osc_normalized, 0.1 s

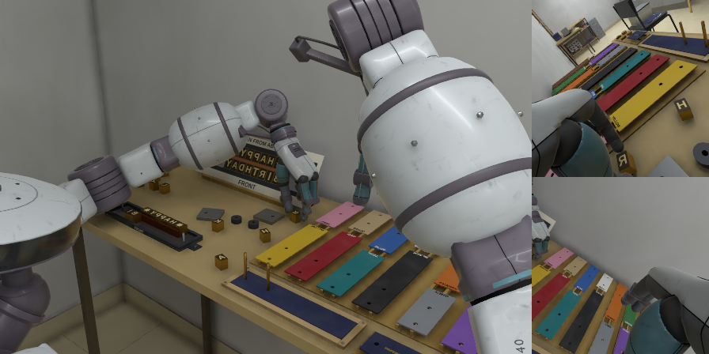R 650 -320 287, 0 0 -100, 100 0 0, 119, tips 21 -14 152, 30 130 154, 6 130 155. L 910 25 28, -1 -3 -100, 18 98 -3, 17, tips 21 -32 153, 23 -85 155, 8 -54 93. Base. Camera 25 -616 562, 71 59 -38, 64 -77 1

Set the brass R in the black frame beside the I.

[0.000, 0.000, 0.000, 0.000, 0.000, 0.000, -1.00, 0.000, 0.000, 0.000, 0.000, 0.000, 0.000, 0.000, 0.000, 0.000, 0.000, 0.000, 0.000, 0.000, 0.000, 0.000, 0.75, -0.002, -0.010, 0.000, 0.002, 0.020, 0.000, 0.000, 0.000, 0.000, 0.000, 0.000, 0.000]
